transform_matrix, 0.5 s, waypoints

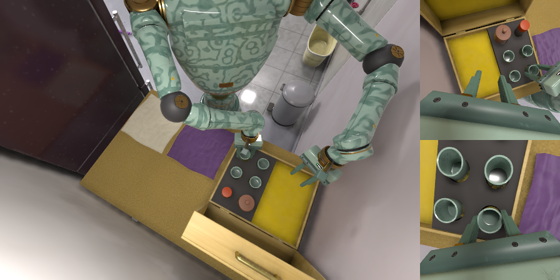R 404 53 43, 29 -6 -95, -21 -98 0, 48. L 556 192 200, 18 -36 -91, -90 -44 -1, 38. Base. Camera 656 -112 880, -38 2 -93, 12 99 -2
right matrix: 0.933 -0.210 0.293 0.404 -0.201 -0.978 -0.062 0.053 0.300 -0.002 -0.954 0.043; gripper: 0.048
left matrix: 0.395 -0.900 0.182 0.556 -0.824 -0.435 -0.364 0.192 0.407 -0.007 -0.913 0.200; gripper: 0.038
base: 0.000 0.000 0.000

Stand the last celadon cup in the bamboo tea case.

right matrix: 0.933 -0.211 0.293 0.404 -0.201 -0.978 -0.062 0.054 0.300 -0.002 -0.954 0.047; gripper: 0.059
left matrix: 0.395 -0.900 0.182 0.556 -0.824 -0.435 -0.363 0.192 0.407 -0.007 -0.914 0.200
